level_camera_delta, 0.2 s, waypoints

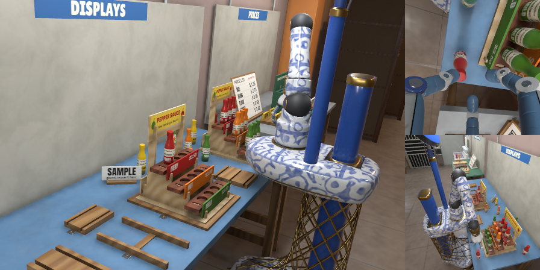R 451 522 1882, -10 99 9, -73 -14 67, 43, tips 0 -30 146, 25 15 147, -26 15 146. Base. Camera 715, 3 32 95, 100 -9 0

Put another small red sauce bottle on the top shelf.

R526524516501501499499t500500500i499499500m500500500 B500500500
